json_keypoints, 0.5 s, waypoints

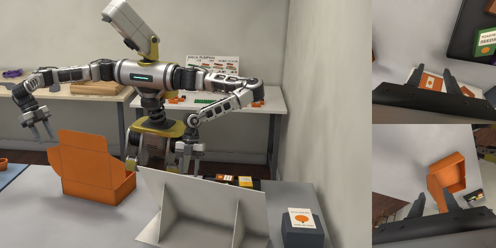R 522 -210 234, 4 48 -88, -98 20 6, 44. L 364 339 115, 29 5 -96, -17 98 -1, 49. Base. Camera 1627 872 853, -86 -37 -36, -39 92 0
{"right": {"points": [516.6, -268.2, 338.8, 553.1, -216.7, 231.8, 490.4, -204.1, 235.7]}, "left": {"points": [329.5, 334.0, 229.5, 358.4, 373.2, 114.6, 370.3, 305.7, 115.0]}, "base": [0.0, 0.0, 0.000]}

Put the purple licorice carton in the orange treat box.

{"right": {"points": [545.3, -275.6, 347.9, 575.3, -208.7, 247.5, 510.8, -211.5, 247.1]}, "left": {"points": [285.1, 470.5, 230.9, 303.8, 513.3, 114.4, 322.5, 442.1, 114.5]}}
